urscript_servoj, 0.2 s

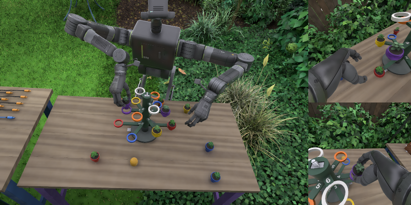R joints 135 31 -112 113 -107 61 -66, 530 -33 258, 12 39 -92, 96 -28 1, 41, tips 15 18 124, 24 73 125, 6 74 126, -10 43 56, -22 42 51. L joints 123 84 -110 118 89 -48 44, 482 303 182, 0 -42 -91, -100 -1 0, 60, tips 15 -9 125, 24 -84 126, 6 -84 126, -10 -40 66, -21 -39 60. Torso joints 177. Base. Camera 1155 214 998, -66 -11 -74, -24 97 7
servoj([2.3545, 0.5345, -1.9490, 1.9775, -1.8627, 1.0722, -1.1483]) # right
rq_move(147) # right
set_thumb([0.015, 0.018, 0.124]) # right
set_index([0.024, 0.073, 0.125]) # right
set_middle([0.006, 0.074, 0.126]) # right
set_ring([-0.010, 0.043, 0.056]) # right
set_little([-0.022, 0.042, 0.051]) # right
servoj([2.1517, 1.4605, -1.9195, 2.0511, 1.5605, -0.8417, 0.7677]) # left
rq_move(94) # left
set_thumb([0.015, -0.009, 0.125]) # left
set_index([0.024, -0.084, 0.126]) # left
set_middle([0.006, -0.084, 0.126]) # left
set_ring([-0.010, -0.040, 0.066]) # left
set_little([-0.021, -0.039, 0.060]) # left
set_torso([0.177])
set_base([0.000, 0.000, 0.0000])

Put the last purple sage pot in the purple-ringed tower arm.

servoj([2.3321, 0.5301, -1.9576, 1.9747, -1.8814, 1.0630, -1.1379]) # right
rq_move(185) # right
set_thumb([0.015, 0.030, 0.122]) # right
set_index([0.023, 0.067, 0.124]) # right
set_middle([0.006, 0.068, 0.123]) # right
set_ring([-0.011, 0.043, 0.056]) # right
set_little([-0.021, 0.042, 0.050]) # right
servoj([2.1513, 1.4601, -1.9199, 2.0500, 1.5609, -0.8412, 0.7673]) # left
set_thumb([0.015, -0.008, 0.125]) # left
set_index([0.024, -0.085, 0.126]) # left
set_middle([0.006, -0.085, 0.126]) # left
set_base([0.000, 0.000, 0.0001])
